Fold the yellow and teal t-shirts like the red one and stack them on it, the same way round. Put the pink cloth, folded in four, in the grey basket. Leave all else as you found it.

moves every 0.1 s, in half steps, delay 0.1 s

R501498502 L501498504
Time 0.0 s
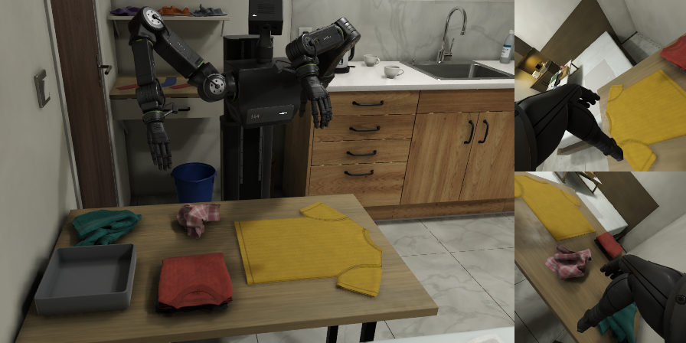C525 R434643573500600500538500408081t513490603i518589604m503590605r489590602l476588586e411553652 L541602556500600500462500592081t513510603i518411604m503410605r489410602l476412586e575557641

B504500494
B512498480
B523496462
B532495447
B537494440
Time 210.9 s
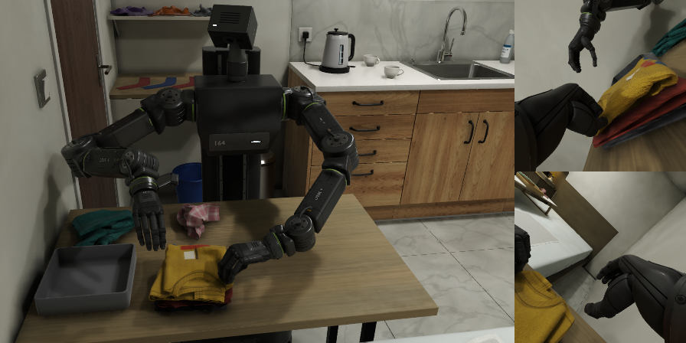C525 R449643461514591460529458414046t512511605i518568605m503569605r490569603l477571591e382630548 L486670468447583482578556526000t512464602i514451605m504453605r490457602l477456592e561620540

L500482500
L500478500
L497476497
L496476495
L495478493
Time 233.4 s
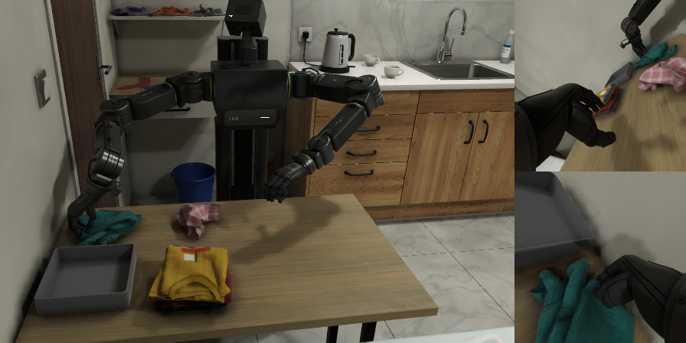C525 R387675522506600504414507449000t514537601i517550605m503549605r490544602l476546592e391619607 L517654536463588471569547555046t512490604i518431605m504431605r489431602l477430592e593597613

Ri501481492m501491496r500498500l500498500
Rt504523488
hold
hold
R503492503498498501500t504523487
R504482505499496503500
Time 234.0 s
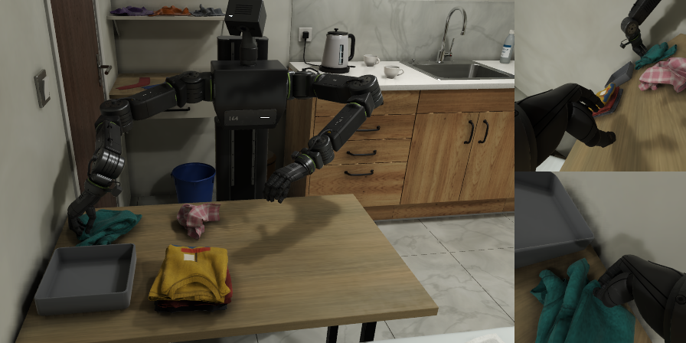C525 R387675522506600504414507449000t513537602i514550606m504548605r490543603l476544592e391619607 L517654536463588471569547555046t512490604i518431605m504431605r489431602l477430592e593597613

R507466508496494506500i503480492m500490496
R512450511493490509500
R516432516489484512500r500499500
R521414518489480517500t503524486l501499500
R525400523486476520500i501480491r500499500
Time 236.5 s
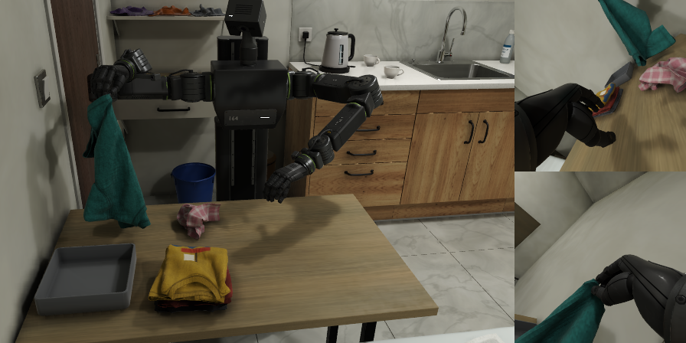C525 R407580534482564425483423438000t516538602i519550607m504547606r490541603l477542592e374603634 L517654536463588471569547555046t512490604i518431605m504431605r489431602l477430592e593597613

R524380509467478507500e506480492
R525380504468478507500r500499500
R528380501470478504500
R530382496471478502500
R533384493473480501500
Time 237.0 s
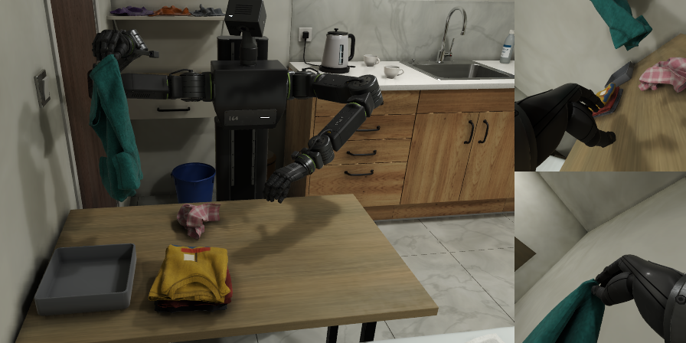C525 R412556534492546412495411454000t516538602i519551607m504546606r490540603l477542592e375600632 L517654536463588471569547555046t512490604i518431605m504431605r489431602l477430592e593597613

R532388489473480501500
R532396489475482500500
R528410488477484502500
R525426491481488500500
R519446493485492501500
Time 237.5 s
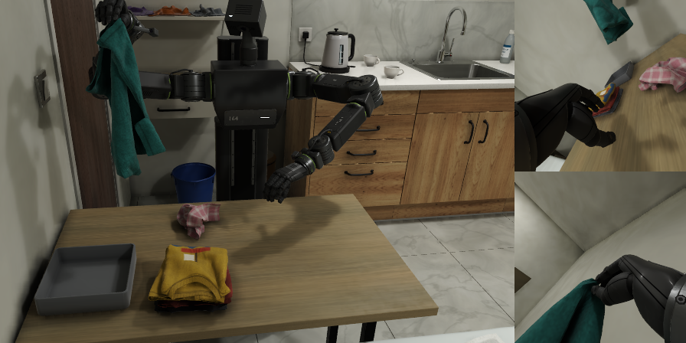C525 R418536531503531405501405469000t516539602i519551607m504546606r490540603l477542592e380595624 L517654536463588471569547555046t512490604i518431605m504431605r489431602l477430592e593597613

R514462497489494500500
hold
R505488502
hold
hold
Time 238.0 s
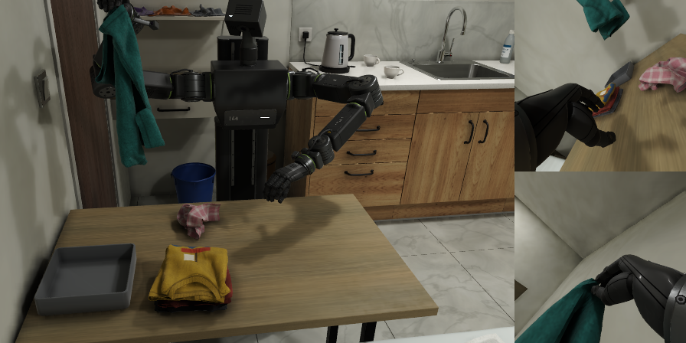C525 R420530530506526404501403474000t516539602i519551607m504546606r490540603l477542592e382593620 L517654536463588471569547555046t512490604i518431605m504431605r489431602l477430592e593597613

hold
hold
hold
hold
hold
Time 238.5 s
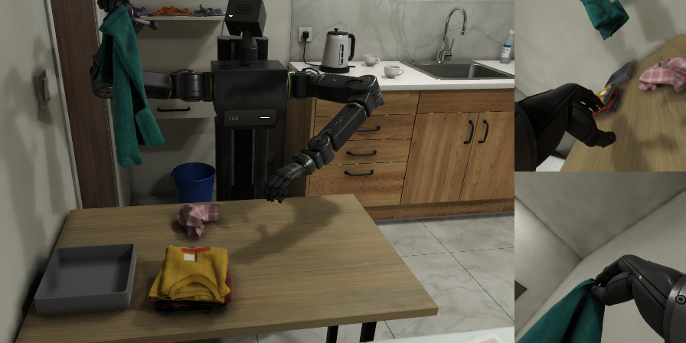C525 R420530530506526404501403474000t516539602i519551607m504546606r490540603l477542592e382593620 L517654536463588471569547555046t512490604i518431605m504431605r489431602l477430592e593597613

hold
hold
hold
hold
hold
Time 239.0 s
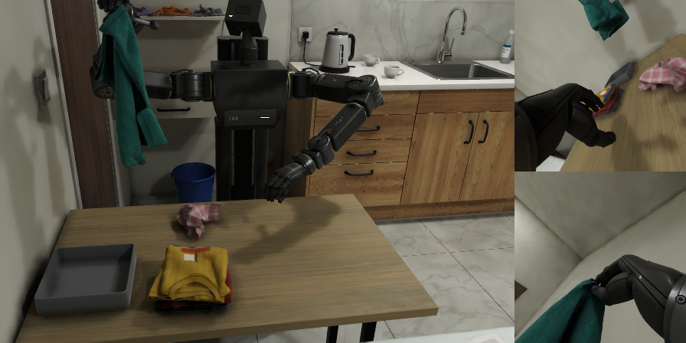C525 R420530530506526404501403474000t516539602i519551607m504546606r490540603l477542592e382593620 L517654536463588471569547555046t512490604i518431605m504431605r489431602l477430592e593597613

hold
hold
hold
hold
hold
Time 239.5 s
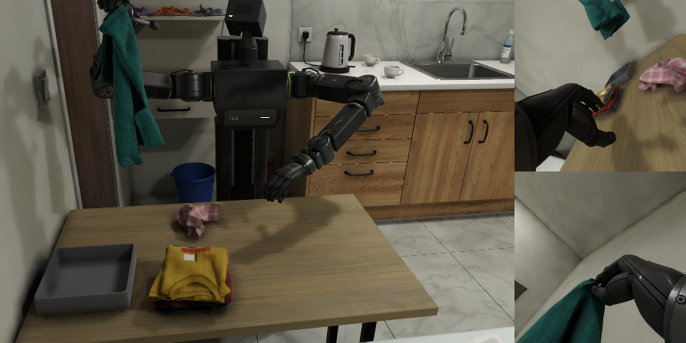C525 R420530530506526404501403474000t516539602i519551607m504546606r490540603l477542592e382593620 L517654536463588471569547555046t512490604i518431605m504431605r489431602l477430592e593597613

hold
hold
hold
hold
hold
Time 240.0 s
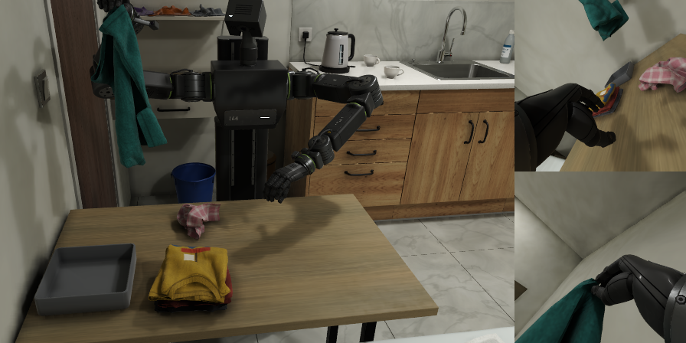C525 R420530530506526404501403474000t516539602i519551607m504546606r490540603l477542592e382593620 L517654536463588471569547555046t512490604i518431605m504431605r489431602l477430592e593597613

hold
hold
hold
hold
hold
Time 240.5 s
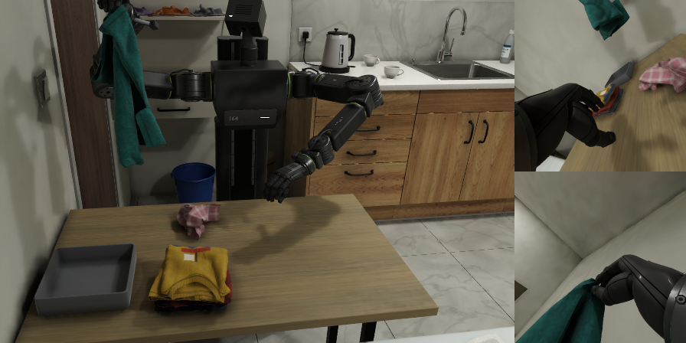C525 R420530530506526404501403474000t516539602i519551607m504546606r490540603l477542592e382593620 L517654536463588471569547555046t512490604i518431605m504431605r489431602l477430592e593597613

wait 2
R505498502 L504494505
R511500502501498502500 L505490509499500503500t500501500l500499500
R522504501503496501500 L508480516497498503500
R532506500504494501500 L510472524496498506500i500499500m500499500r500499500l500499500
R544510499507492502500e509488490 L514460533494496506500
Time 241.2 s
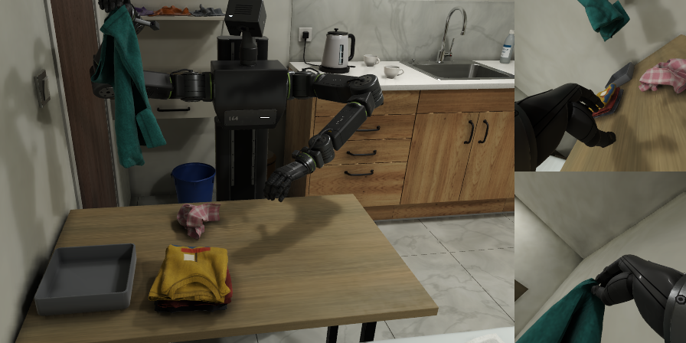C525 R421530530507526404502404474000t516539602i519551607m504546606r490540603l477542592e382593620 L517653536463588470568548555046t512490604i518431605m504431605r489431602l477429592e594597614

R556514497509490501500 L517450543493496509500t500501500l500499500
R567516498511488502500 L519440548489494510500i500499500m500499500r500499500
R573518498511486502500 L520436552489494512500t500502500i500498500m500499500r500498500l500499500
R580520498511486502500 L520432552488494513500m500499500l500499500
R582522497513486502500 L520430552490494514500m500498500l500499500
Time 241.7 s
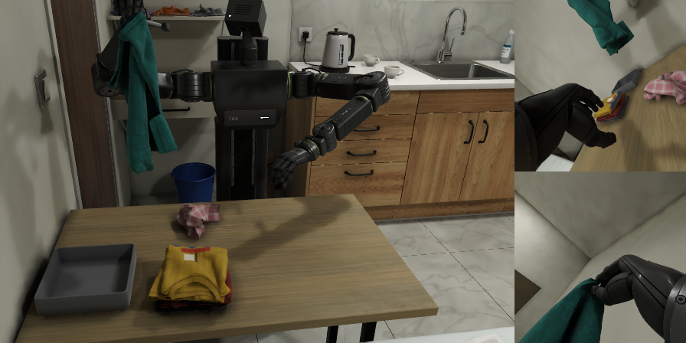C525 R432533529513532406505405468000t516538602i519551607m504546605r490540603l477542592e385591617 L520644544459584464564554555049t512491604i518430605m504430605r489429602l477428592e603596621

R582522499513486502500 L518430551490494514500
R580522500513486502500 L518430551490494514500t501502500i500499500m500498500r500499500l500499500
R583522501514484504500 L515430548488494513500
R581520501514484504500 L515430548488494513500t500502500i500498500m500498500r500498500l501500501
R584520503515484505500e529482475 L513430544487492511500m500499500
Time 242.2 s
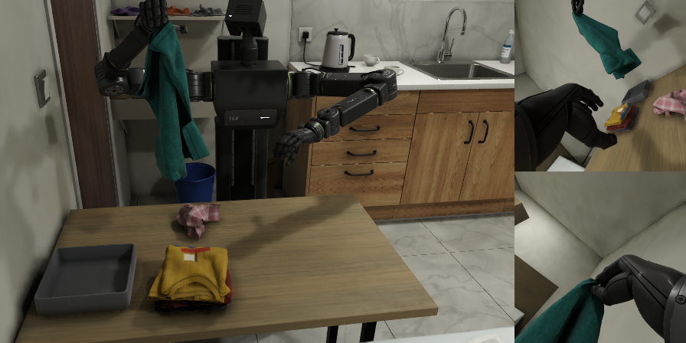C525 R448538528521541411509409461000t517538602i519550607m504546605r490540603l477542592e389589612 L523630553454577456556564553053t513493604i518428605m504428605r489428602l477426592e612595632

R584520503515486505500 L513430544488492513500t500502500i500498500m500498500r500498500l500498500
R584522505515486505500 L511430543488494513500m500499500
R584520505515486505500 L510430541488494513500t500502500i500498500m500498500r500498500l500498499
R580520506514486504500 L509434537489494510500m500499500
R576518505512488504500 L506438536489494510500m500499500l500498499
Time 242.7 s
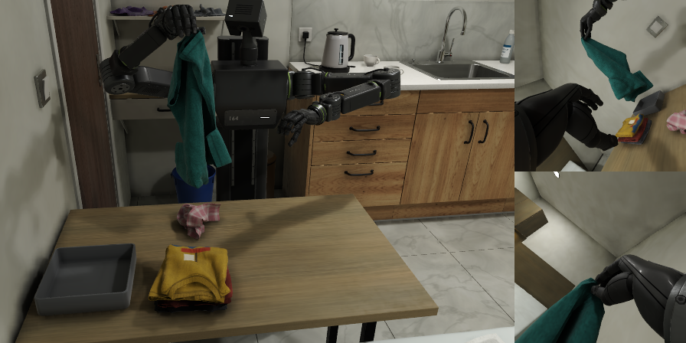C525 R464543528528550418517413453000t517538602i519550607m504546605r490540603l477542592e396586607 L526616561450569447548572550057t513495604i518426605m504426605r489425602l477424592e618596641

R563516505510490503500 L504446530491494510500t500501500
R553512505510490503500 L502456525492496507500
R540510505 L501468516494498506500l499497499
R527506503 L500478513e503496508
R514502504503498501500 L501486508e502494506
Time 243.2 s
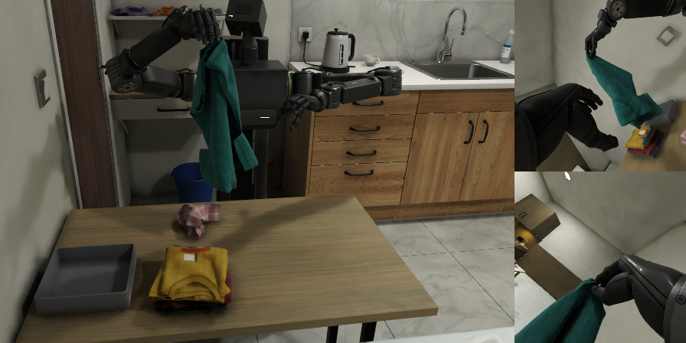C525 R477546529533556424522417448000t517538602i519550607m504546605r490540603l477542592e402584602 L527606566448563442542578547059t512496604i518425605m504425605r489425602l478425592e620596645

hold
hold
hold
hold
hold
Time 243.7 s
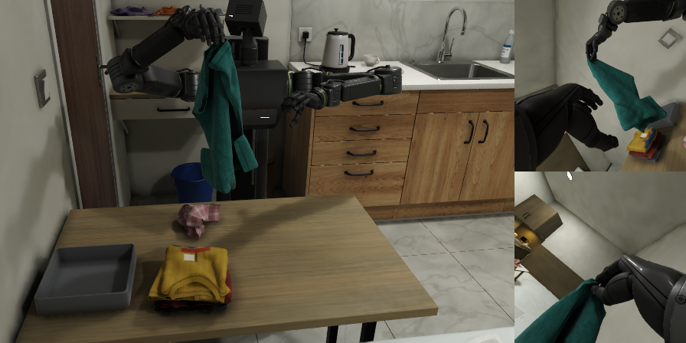C525 R479547529533558425523418447000t517538602i519550607m504546605r490540603l477542592e403583602 L527604567448562441541579546059t513496604i518425605m504425605r489425602l477425592e620595646

hold
L498500501
L497500499
R499500503
hold
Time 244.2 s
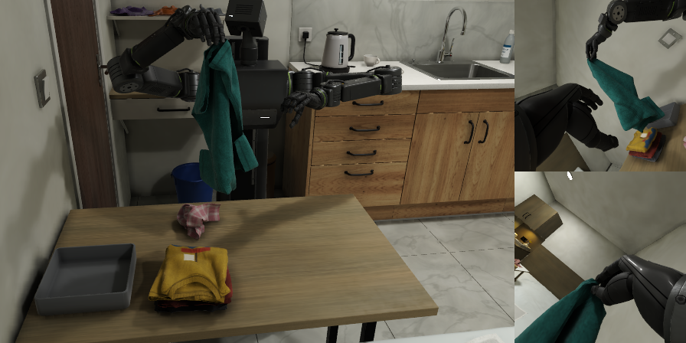C525 R479547529533558425523418447000t517538602i519550607m504546605r490540603l477542592e403583602 L527604566448562441541579546059t513496604i518425605m504425605r489425602l477425592e620595646

hold
R499498503
hold
hold
hold
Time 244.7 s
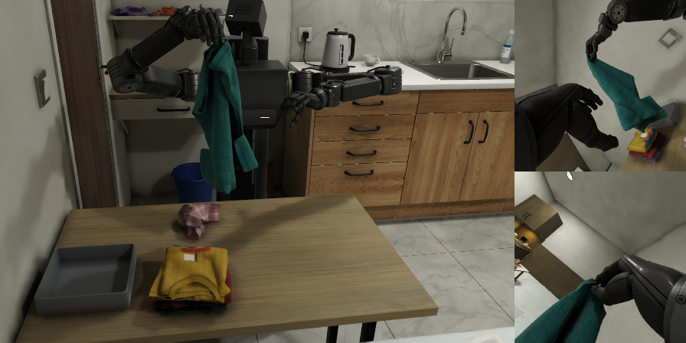C525 R479547529533558425523418447000t517538602i519550607m504546605r490540603l477542592e403584602 L526604566448562441541579546059t513496604i518425605m504425605r489425602l477425592e620595646

hold
hold
hold
hold
hold
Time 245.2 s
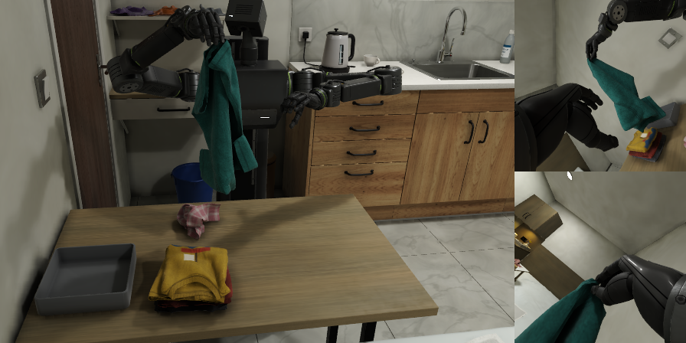C525 R479547529533558425523418447000t517538602i519550607m504546605r490540603l477542592e403584602 L526604566448562441541579546059t513496604i518425605m504425605r489425602l477425592e620595646

hold
hold
hold
hold
hold
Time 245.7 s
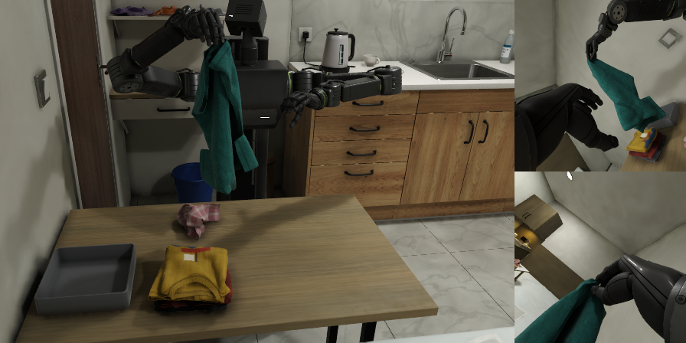C525 R479547529533558425523418447000t517538602i519550607m504546605r490540603l477542592e403584602 L526604566448562441541579546059t513496604i518425605m504425605r489425602l477425592e620595646

hold
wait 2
R499498504500498500500 L501498502
R499498504500496500500 L504498501501498504500
R500498506500494500500 L510496499505498507500
R503500508500490500500e490500508 L516496497506498513500
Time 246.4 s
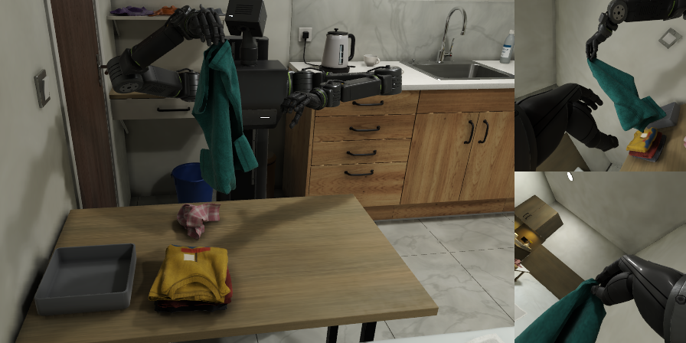C525 R479547529533558425523418447000t517538602i519550607m504546605r490540603l477542592e403584602 L527604566448562441540579546059t513496604i518425605m504425605r489425602l477425592e620595646

R504500511500486500500 L521494495510498518500
R505500515500480500500 L528492495512498521500
R508498518497478499500 L533490493515496524500
R509498520497474499500 L537490489516496528500
R509500520497474499500 L537490489517496530500
